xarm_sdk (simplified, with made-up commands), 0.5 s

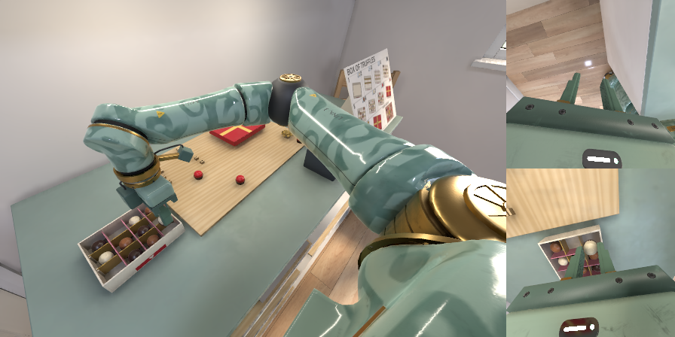R 510 -108 872, 1 0 -100, -100 -8 -1, 25. L 550 311 888, 0 -1 -100, -45 -89 1, 38. Base. Head -46 42. Camera 188 -60 1239, 51 -54 -66, -72 -69 0
right.set_servo_cartesian([510.3, -107.9, 872.3, -179.4, 0.2, -85.6])
right.set_gripper_position(192)
left.set_servo_cartesian([550.2, 310.8, 888.3, 179.7, -0.1, -26.5])
left.set_gripper_position(295)
base.move(0.0, 0.0, 0.0)
head.move(-46.4, 41.7)

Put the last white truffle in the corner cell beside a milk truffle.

right.set_servo_cartesian([510.4, -108.5, 865.3, -179.4, 0.4, -85.6])
right.set_gripper_position(166)
left.set_servo_cartesian([550.1, 310.7, 888.3, 179.7, -0.1, -26.5])
head.move(-46.3, 41.6)
